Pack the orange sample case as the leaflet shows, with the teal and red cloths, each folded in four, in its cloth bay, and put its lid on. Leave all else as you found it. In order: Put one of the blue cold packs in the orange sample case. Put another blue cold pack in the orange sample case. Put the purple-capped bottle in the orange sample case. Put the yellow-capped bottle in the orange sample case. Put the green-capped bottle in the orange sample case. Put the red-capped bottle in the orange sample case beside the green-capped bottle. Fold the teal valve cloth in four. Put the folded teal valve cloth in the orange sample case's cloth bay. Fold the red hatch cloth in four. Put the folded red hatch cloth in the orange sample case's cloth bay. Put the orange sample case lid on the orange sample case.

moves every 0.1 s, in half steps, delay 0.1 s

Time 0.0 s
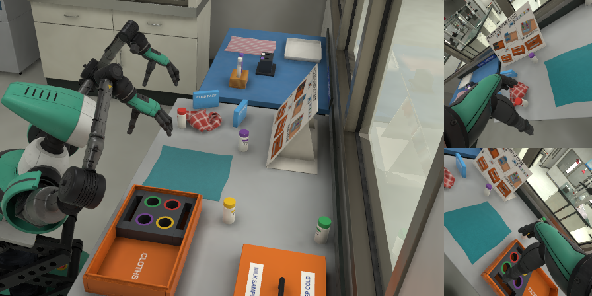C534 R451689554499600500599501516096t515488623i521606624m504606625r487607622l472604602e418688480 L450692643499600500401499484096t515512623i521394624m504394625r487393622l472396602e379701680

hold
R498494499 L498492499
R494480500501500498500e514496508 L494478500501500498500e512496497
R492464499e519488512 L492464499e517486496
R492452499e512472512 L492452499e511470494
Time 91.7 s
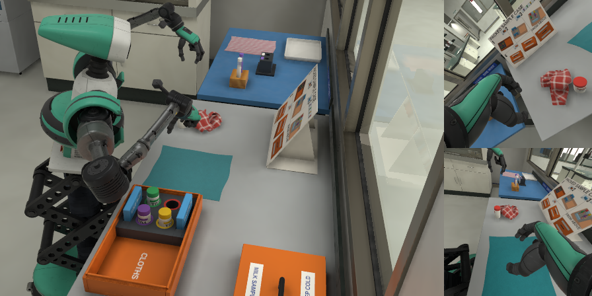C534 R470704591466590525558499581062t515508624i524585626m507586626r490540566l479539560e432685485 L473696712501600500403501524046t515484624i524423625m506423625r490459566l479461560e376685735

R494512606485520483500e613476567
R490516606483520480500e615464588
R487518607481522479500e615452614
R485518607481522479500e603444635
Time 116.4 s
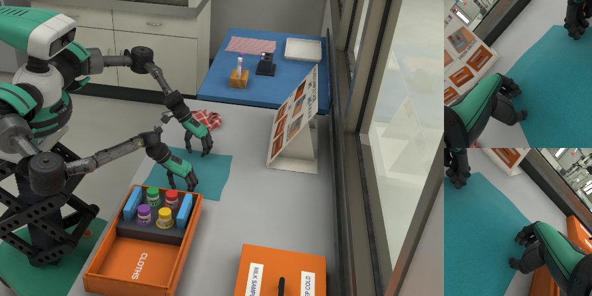C534 R474751564500600500600500498038t515520624i521573625m504573625r488574622l473576609e385699507 L485751617500600500407500537039t515480624i521427626m504427625r487426622l472424609e423694702

hold
hold
Rt500505500i500495500m500495500r500494500l500496500 L500502500t500495500i500506500m500505500r500505500l500505500
L500504500
Ri500495500m500495500r500494500l500496500 L499508502t500495500i500506500m500505500r500505500l500505500
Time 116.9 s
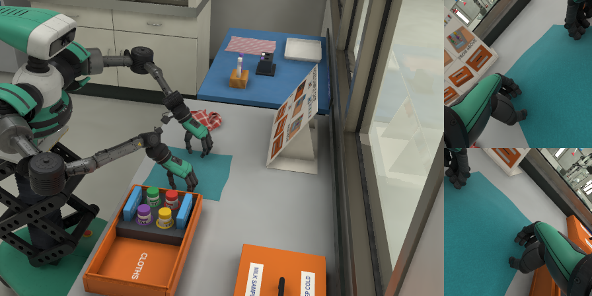C534 R474751564500600500600500498033t515523624i521571625m504571625r488571622l473573610e385699507 L485751617500600500407500537034t515478624i521430626m504429625r487428622l472426609e423694702

Rt500503500i500495500m500495500r500494500l500496500 Lt500496500i500506500m500505500r500505500l500505500
Rt500503500i500495500m500495500r500494500l500495500 Lt500496500i500506500m500505500r500505500l500505500
Rt500503500i500495500m500495500r500494499l500495500 Lt500495500i500506500m500505500r500505500l500505500
Rt500504500i500495500m500495500r500494499l500494500 L500510500t500495500i500506500m500505500r500505500l500505500
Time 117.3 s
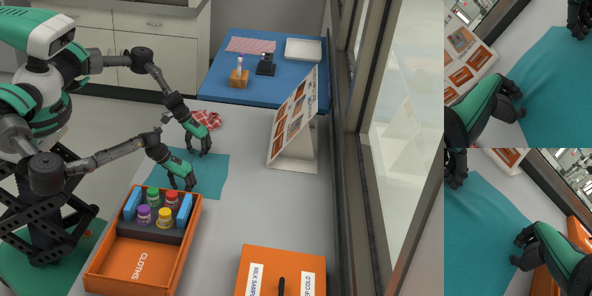C534 R474751564500600500600500498022t515527624i521564625m504564625r488562622l472567610e385699507 L485751617500600500407500537022t515474625i521437626m504436625r488435622l472433609e423695702

Rt500504500i500495500m500495500r500494500l500494500 Lt500495500i500506500m500505500r500505500l500506500
Rt500504500i500495500m500495500l500494500 L499510502t500495500i500507500m500505500r500505500l500506500
Rt500504500i500495500m500495500r500495500l500494500 Lt500495500i500507500m500505500r500505500l501506500
Rt500504500i500494500m500495500r500494500l500494500 Lt500494500i500507499m500505500r500505500l501506500
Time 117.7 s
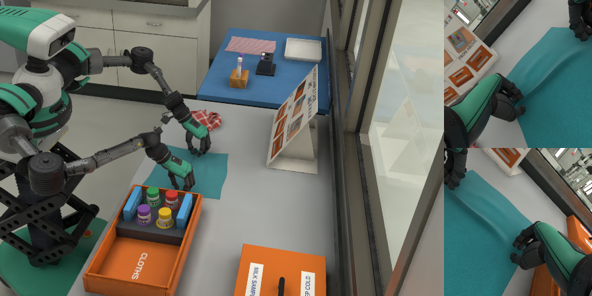C534 R474751564500600500600500498011t515532624i521558626m504557625r488556622l472560610e385699507 L485751617500600500407500537010t515468625i521445626m504442625r487442622l472441609e423695702

Rt500504500i500494500m500495500l500494500 Lt500494500i500507499m500505500r500506500l500506500
Rt500504500i500494500m500495500r500495500l500494500 L499508502t501494500i500506499m500505500r500506500l500506500
Rt499504500i500494499m500495500r500495500l500494500 Lt501494500i500504499m500505500r500506500l500506500
R502504501t499505500i500494498m500495500l501495499 Lt500493500m500505500r500506500
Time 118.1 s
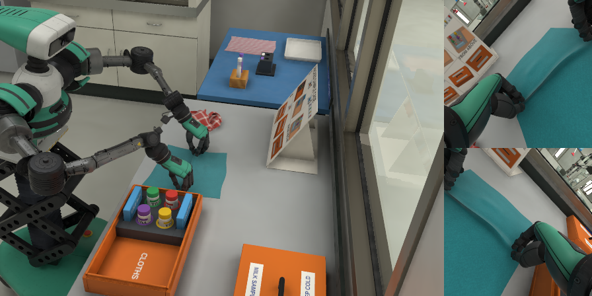C534 R474751564500600500600500498001t516536624i521552626m504552626r487550622l472553610e385699507 L485751617500600500407500537000t515465625i521451625m504448626r487448622l472447610e423695702

R502508501t500505500m500495500 L499510502t500495498m500501499
R500508500t500505500 Lt501488496i499506498m500502499
R500510500t500506500 Lt502481493i499510496m500504498
R500512500t501507499 Lt503478492i498512495m500505498
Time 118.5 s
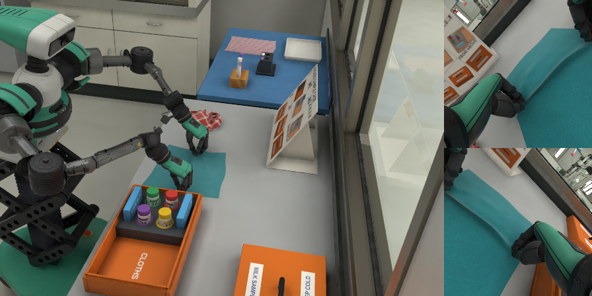C534 R474751564501600500600499498000t514539625i521549625m504547626r488547622l473549609e385699507 L485751617500600500407500537000t514463625i522451625m504451625r487453622l472451609e423695702

Rt501508499
Rt501507498i499498500m500498499
R501510498t502513495i499494498m500497498
Rt503519492i499490496m500495497
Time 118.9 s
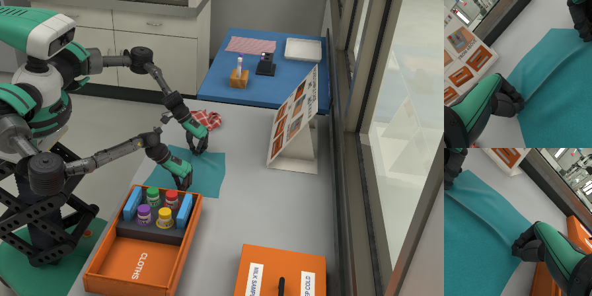C534 R474751564501600500600499498000t514541625i521551626m504547626r488547622l473549609e385699507 L485751617500600500407500537000t513462625i519451625m504451625r487453622l472451609e423695702

Rt502519492
L501510503
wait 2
R500494500 L501496503
R500478500 L501482503
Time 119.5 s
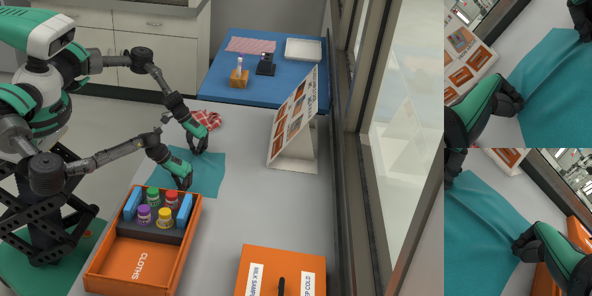C534 R474751564500600500600500498000t514544624i522550626m503547625r488547622l473549609e385699507 L485751617500600500407500537000t513462625i519451625m504451625r487453622l472451609e423695702

R500466500 L502468501
R498466499 L500464500
R498478499 L498476499
Rt501501500i499499500m501501500r500502500l500501500
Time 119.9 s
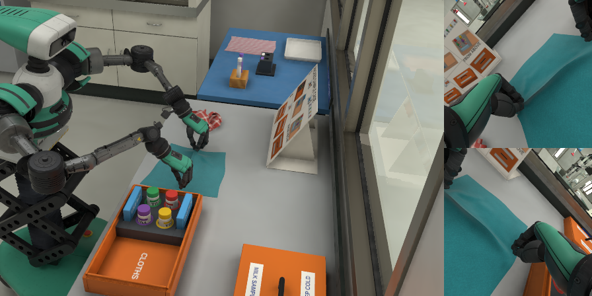C534 R474746564500600500600500498000t514544624i522550626m503547625r488547622l473549609e385698507 L485745617500600500407500536000t513462625i519451625m504451625r487453622l472451609e423693702

Rm501503500r500504500l500504500
Rt501501500
hold
hold
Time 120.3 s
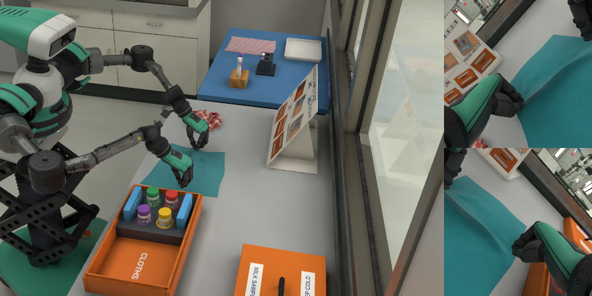C534 R474745564500600500600500498000t514542625i521551626m504550625r488551622l473553609e386697507 L485745617500600500407500537000t513462625i519451625m504451625r487453622l472451609e423692702

hold
L498500499
hold
hold
Rt501502499i500499499 L500500500
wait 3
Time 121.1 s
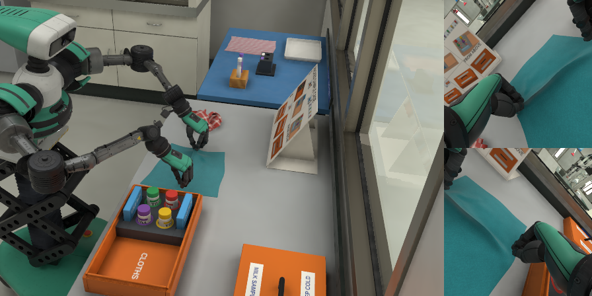C534 R474745564500600500600500498000t514541625i521549625m504550625r487551622l473553609e386697507 L485745617500600500407500537000t513462625i519451625m504451625r487453622l472451609e423693702

Rt501503499
hold
Rt501503499
hold
Rt501502499i500502500m500501500
R497500501t501495500i501509502m500507501r500507500l499507501
R497500503500502500500t500484500i501518502m500515501r499517501l498516502
R496502505t501481500i501525501m500518500r500521501l500517501
R495502507499502502500t500483499i500518499r501513499l501515499
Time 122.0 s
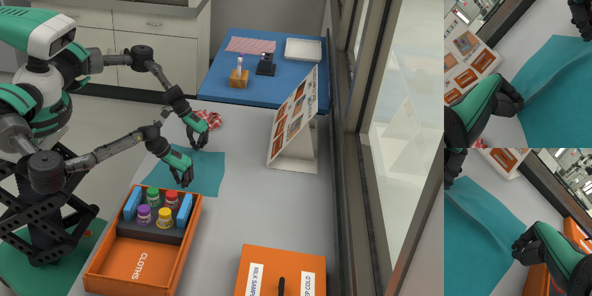C534 R474745564500600500600500497014t514531625i522560628m504560626r487562623l471564610e386697507 L485745617500600500407500537000t513462625i519451625m504451625r487453622l472451609e423693702

R495502507i500512498m500511499r501508499l501510499
R498502506500502500500t500496500i499504499r500504499
R496502505
R495502507500502500500t501501501i499499500
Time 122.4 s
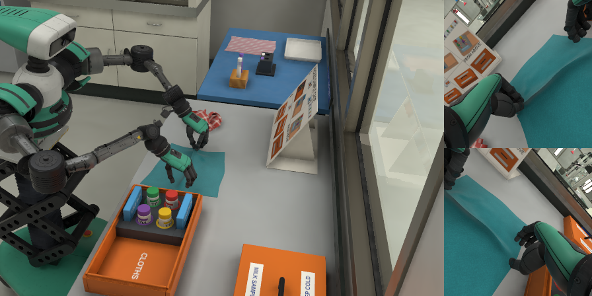C534 R473746566500600500600500496041t514518624i521575626m504574625r488574622l472576610e386698508 L485745617500600500407500537000t513462625i519451625m504451625r487453622l472451609e423693702

R496502505t501501500
R496502505500502500500
R496502505
R495504507500502500500
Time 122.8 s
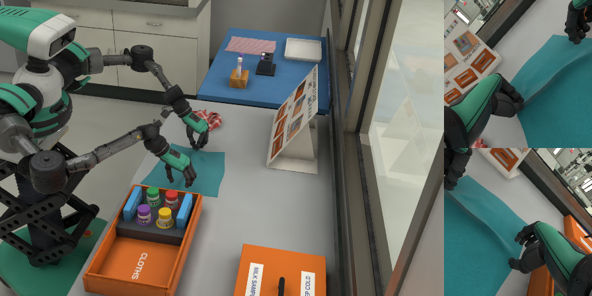C534 R472746567500600500600500494040t515519624i521574626m504574625r488575621l472577610e386698508 L485745617500600500407500537000t513462625i519451625m504451625r487453622l472451609e423693702

R496510505
R497518503
R499520502
R500516500
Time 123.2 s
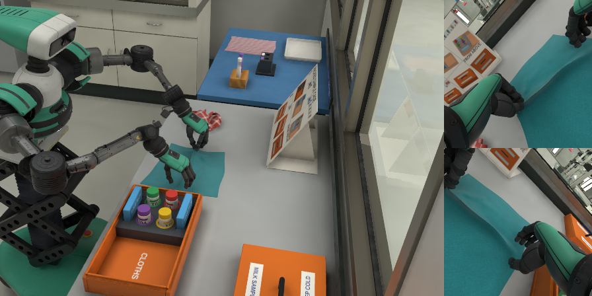C534 R472749568500600500600500494040t515519624i521574626m504574625r488575621l472577610e386699508 L485745617500600500407500537000t513462625i519451625m504451625r487453622l472451609e423693702

R500508500
hold
hold
R498500499
R498504499
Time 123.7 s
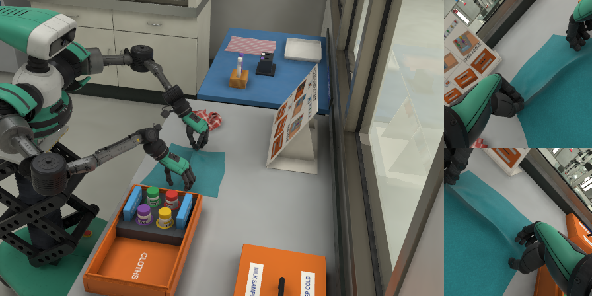C534 R472751568500600500600500494040t515519624i521574626m504574625r488575621l472577610e386700508 L485745617500600500407500537000t513462625i519451625m504451625r487453622l472451609e423693702

R500506500
R500508500
R500506500
R498508499499502502500
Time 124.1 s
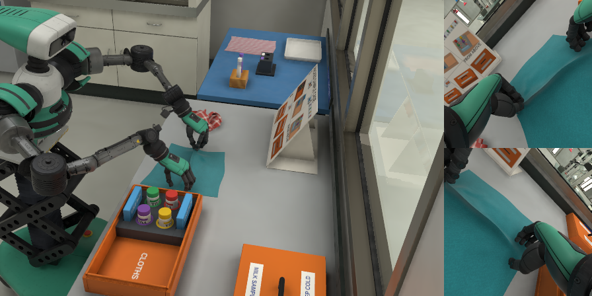C534 R472752568500600500600500494040t515519624i521574626m504574625r488575621l472577610e386700508 L485745617500600500407500537000t513462625i519451625m504451625r487453622l472451609e423693702

hold
hold
Rt500503500i500496500m500497500r500497500l500498500
Rt500504500i500495500m500495500r500495500l500496500
Rt500504500i500495500
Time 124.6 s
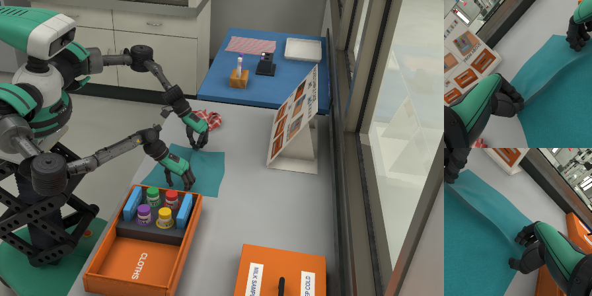C534 R472752568500600500600500493038t515520624i521573625m504573625r488573621l472576610e386700509 L485745617500600500407500537000t513462625i519451625m504451625r487453622l472451609e423693702

Rt500504500i500495500m500495500r500495500l500496500
Rt500504500i500495500m500495500r500495500l500495500
Ri500495500r500495500l500495500
Rt500504500i500495500m500495500r500495500l500495500
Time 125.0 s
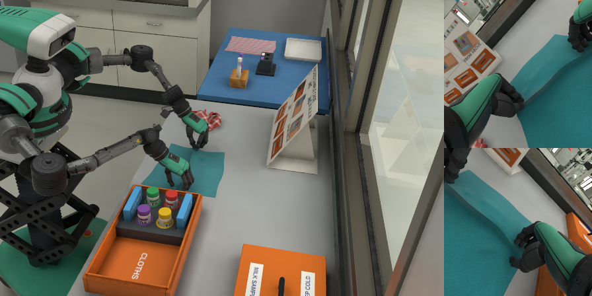C534 R472752568500600500600500493028t515524624i521567625m504566625r488567621l472570610e386700509 L485745617500600500407500537000t513462625i519451625m504451625r487453622l472451609e423693702

Rt500504500i500495500m500495500r500495500l500494500
Rt500505500i500495500m500495500r500495500l500494500
Rt501505500i500495500m500495500r500495500l501494500
Rt501505500i501495500m500495500r500495500l501494500
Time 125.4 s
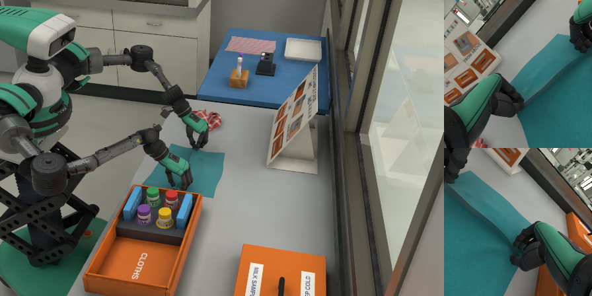C534 R472752568500600500600500493017t515528624i520560626m504560625r488560622l472562610e386700509 L485745617500600500407500537000t513462625i519451625m504451625r487453622l472451609e423693702

Rt500505500i501495500m500495500r500495500l500494500
R500510500t500505500i500495500m500495500r500495500l500494500
Rt500505500i500495500m500495500r500495500l500494500
Rt500506500i500494500m500495500r500495500l500494500
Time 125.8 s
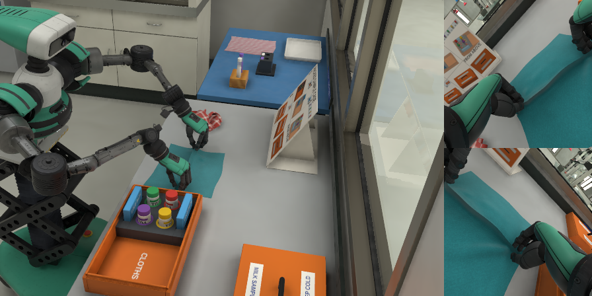C534 R472752568500600500600500493007t514533625i521554626m504554625r487553622l472554610e387700509 L485745617500600500407500537000t513462625i519451625m504451625r487453622l472451609e423693702

R498508499t501506500i500494499m500495500r500495500l500495499
Rt500507500i500494499m500495500r500495500
Rt500507500m500495500
R501510498t501508498i499496499m500497499
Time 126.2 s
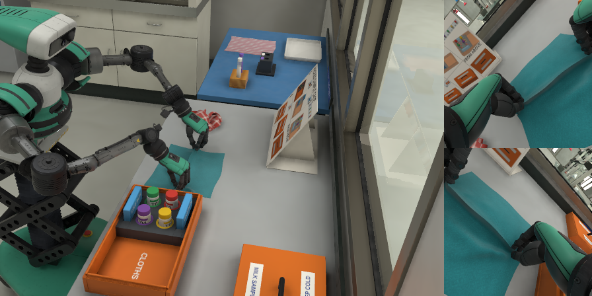C534 R472751568499600500600501493000t515535626i521550626m504550626r487548622l472549609e387700509 L485745617500600500407500537000t513462625i519451625m504451625r487453622l472451609e423693702

Rt501517495i499492497m501494498
R499510497t502523491i498488495m501493496
Rt502523491
Rm500493496
hold
Rt503523492
R499508497
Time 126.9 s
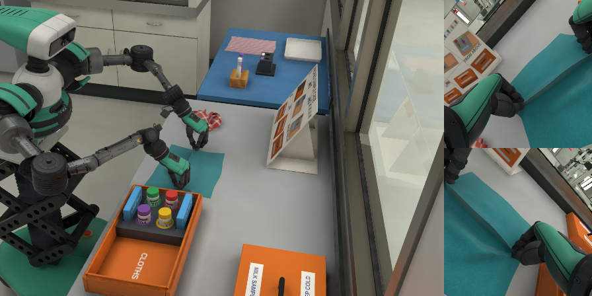C534 R472751568499600500600501493000t514536625i519549625m503549626r487547622l472549609e387700509 L485745617500600500407500537000t513462625i519451625m504451625r487453622l472451609e423693702

hold
R500498500
R499490497
R499482497
R498474499
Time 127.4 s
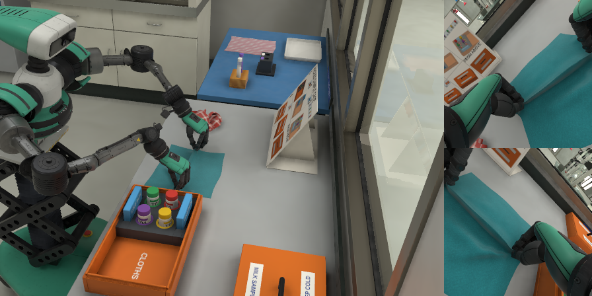C534 R472750568499600500600501493000t514536625i519550625m503548626r487547622l472549609e387700509 L485745617500600500407500537000t513462625i519451625m504451625r487453622l472451609e423693702

R498470499
R500478500
hold
hold
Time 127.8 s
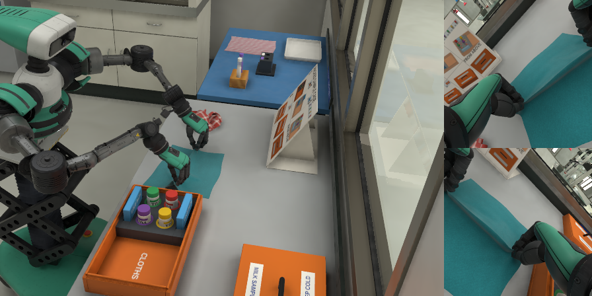C534 R472745568499600500600501493000t514537625i519550625m503548626r487547622l472549609e387698508 L485745617500600500407500537000t513462625i519451625m504451625r487453622l472451609e423693702

hold
hold
R498490499 L497488501
R501476498500498500500 L497476501500502500500
R503456497 L499454502498504499500
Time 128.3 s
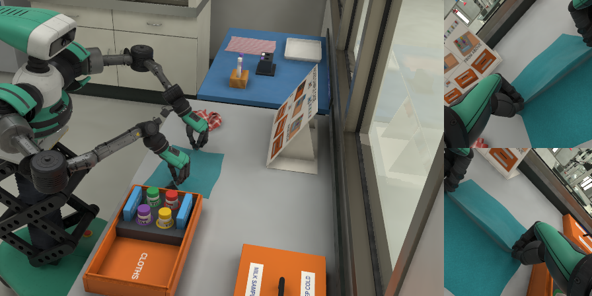C534 R472743567499600500600501494000t514537625i519550625m503548626r487547622l472549609e387697508 L485743617500600500407500537000t513462625i519451625m504451625r487453622l472451609e423692702

R505438498501498498500 L500436500
R510420498501496498500e507466503 L502418501
R517414496500496500500e512460507 L504412500
R521416496500494500500 L509416499500498500500
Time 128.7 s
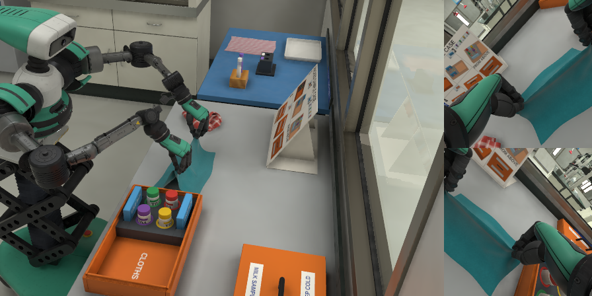C534 R474730567500600500600500495000t514537625i519550625m503548626r487547622l472549609e387693508 L485729617500600499408501538000t513462625i519451625m504451625r487453622l472451609e423688703

R519432497500494500500 L512430498500496500500
R516450498500496500500 L510448498500496500500
R510468498 L505468498502496501500e505482489
R505484498500498500500 L502486501e502488494
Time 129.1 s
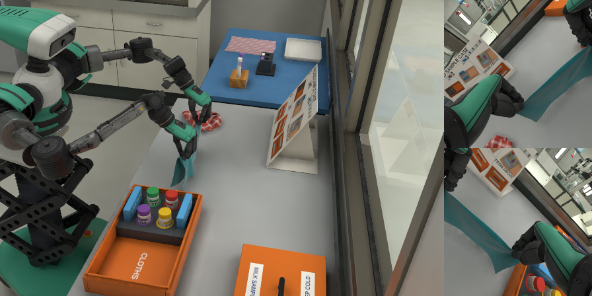C534 R478717566500600500600500499000t514537625i519549625m503548626r487547622l472549609e390687511 L487716616500600499407501536000t513462625i519451625m504451625r487453622l472451609e424683700

L500494500500500500500e501496498
R500498500 Le500500500
hold
hold
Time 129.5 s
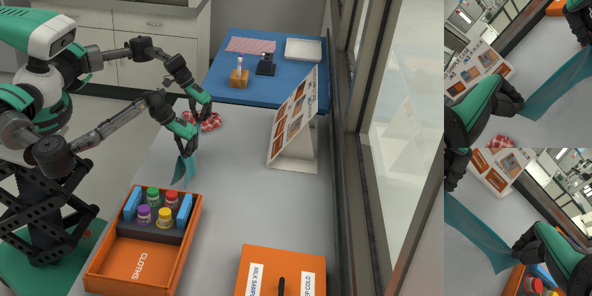C534 R478716566500600500600500499000t514537625i519549625m503548626r487547622l472549609e391687511 L487715616500600500406500535000t513462625i519451625m504451625r487453622l472451609e424681700

hold
R493506501 L495506502
R486514503 L488514503
R474524504 L476524505
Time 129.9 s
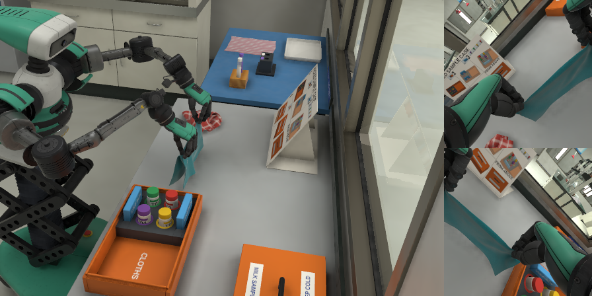C534 R477718566500600500600500499000t514537625i519549625m503548626r487547622l472549609e390687510 L486716617500600500406500535000t513462625i519451625m504451625r487453622l472451609e424682701

R463534506500502500500 L465534507
R451546508 L453544508500502500500
R443552511e472514475 L443552511
R438554513 L438554513
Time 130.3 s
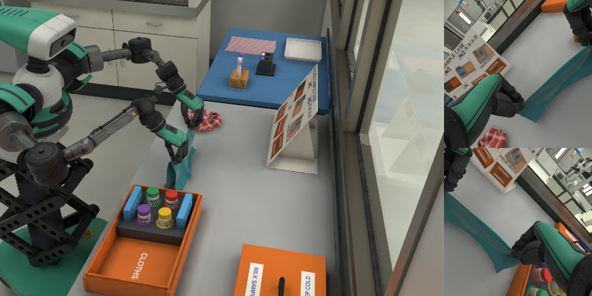C534 R467727568500600500600500498000t514537625i519549625m503548626r487547622l472549609e385691506 L477725618501600500407501536000t513462625i519451625m504451625r487453622l472451609e421686707

R436552512 L435554514
R434554511 L434554511e479514530
R437554510 L437554510e480512526
R439554511 L439554511e481516525
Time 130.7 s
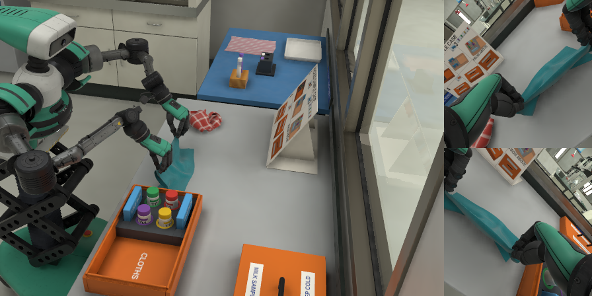C534 R453738571500600500600500498000t514537625i519549625m503548626r487547622l472549609e379695501 L463737621501600499407501536000t513462625i519451625m504451625r487453622l472451609e416689713

R439554511 L440554514e482520523
R448546510 L445546512e484516517
R457540508 L456538507
R469528506 L469528506
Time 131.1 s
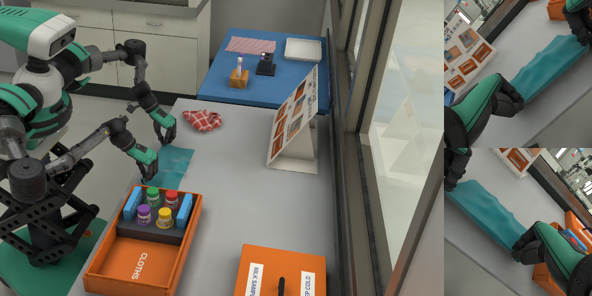C534 R443747573500600500600500498000t514537625i519549625m503548626r487547622l472549609e375698499 L453746623501600499407501536000t513462625i519451625m504451625r487453622l472451609e414692717

R479518504 L481518505
R491508501 L490508502
hold
hold
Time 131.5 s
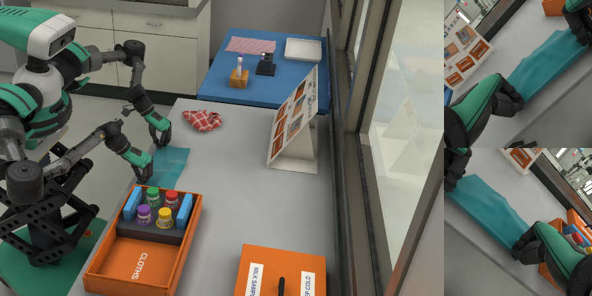C534 R439750574500600500600500499000t514537625i519549625m503548625r487547622l472549609e373700498 L449749624500600499407501536000t513462625i519451625m504451625r487453622l472451609e412694718

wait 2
L502500501
hold
L502500501
hold
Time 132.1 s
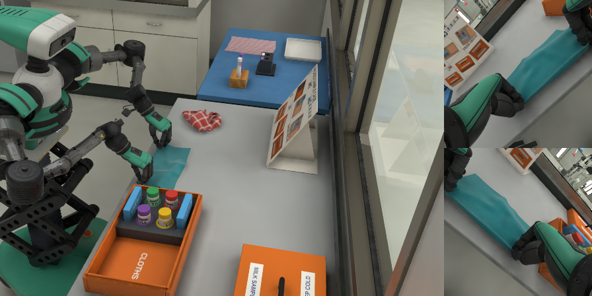C534 R439750574500600500600500499000t514537625i519549625m503548625r487547622l472549609e373700498 L449750624500600500407500536000t513462625i519451625m504451625r487453622l472451609e412694718

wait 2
Rt503520493i501490496m501496498r500502500l500502501 Lt503482493i501509496m501502498r500498500l500499500
Rt502508497i502502500m501506500r499510501l499507501 Lt503493497i502499500m500494500r499490501l499495500
Rt501494499i501513501m501512500r500514500l499517501 Lt502507499i501487501m500491499r500486500l499484500
Rt501489499i500516500m500515500r500515500l500519500 Lt501511500i500482501m500486501r500485500l499483500
Rt500486500i499516500m500512500r501509499l501512499 Lt501512500i500482499m500488501r501491499l501489500
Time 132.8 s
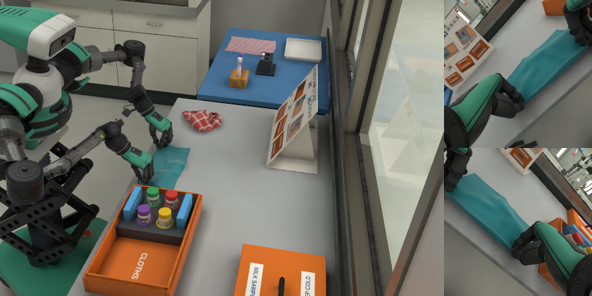C534 R439750574500600500600500499005t515536624i521557626m504556625r487558622l471561610e373700498 L450750624500600500407500536005t515464624i521446626m504444624r487442622l471441610e412694718

Rt500493500i500508499m500509500r500508500l501505499 Lt500507500i500490499m500491501r500492500l501493500
Lt500502500i500497500
Rm500502500 Lr500497500
R500492500 L500492500m500499500
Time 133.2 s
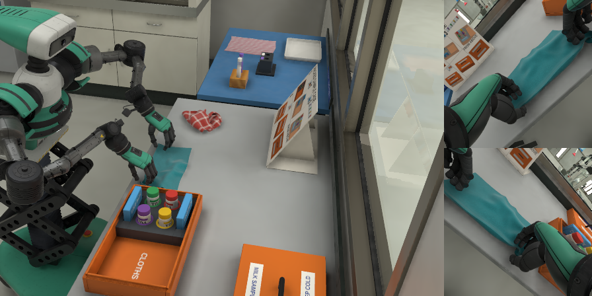C534 R439750574500600500600500499027t515526624i521568625m504567625r487568622l472569609e373700498 L450750624500600500407500536027t515474624i521432625m504433625r487432622l472431610e412694718

R500480500 L500478500
R499460502 L500460500
R497440501 L498440499
R497438501 L498438499
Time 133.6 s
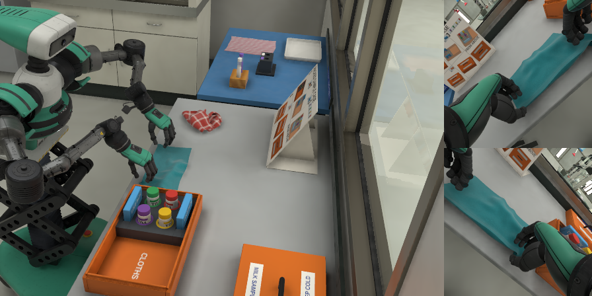C534 R439745574500600500600500499027t515526624i521568625m504567625r487568622l472569609e373698498 L450744624500600500407500536027t515474624i521433626m504433625r488432622l472430610e412691718

R500450500 L500450500
R500470500 L500470500
L500488500
hold
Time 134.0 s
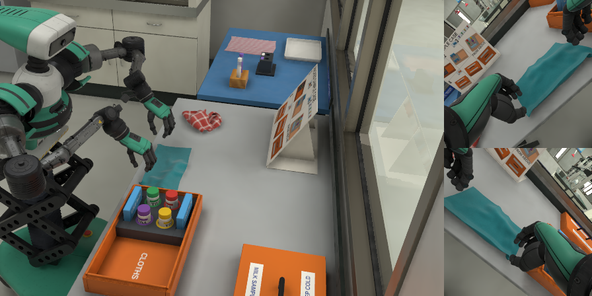C534 R439735574500600500600500499027t515526624i521568625m504567625r487568622l472569609e374695498 L449735624500600500407500536027t515474624i521433626m504433625r488432622l472430610e412689718

R500500500
hold
R499500502500498500500t500494500i500506500m500506500r500506500l500507500e502492501 L501500498500502500500t500505500i500495500m500495500r500495500l500495500
R500500504498494499500 L505500493500508500500t500506500i500494500m500494500r500494500l500494500e502494496
R504500510498484499500 L512500488500516500500e503494497
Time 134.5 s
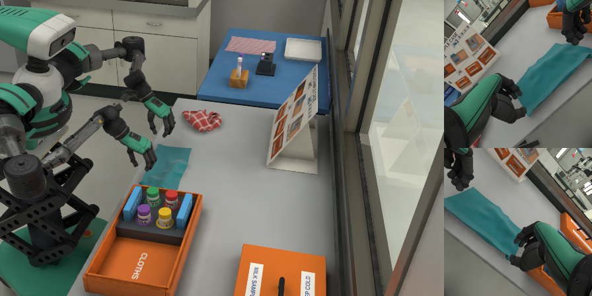C534 R439736574500600500600500500032t515524624i521571625m504570625r487571622l472573609e374694498 L450735624500600500407500537032t515476624i521430626m504430625r488429622l472428610e413689718

R506500518500474500500 L518500479499526502500e505498493
R507502520500468500500 L522506474499534502500e508504492
R508500523499466497500 L525502472498538499500
R507504525499464497500 L524504469497538501500
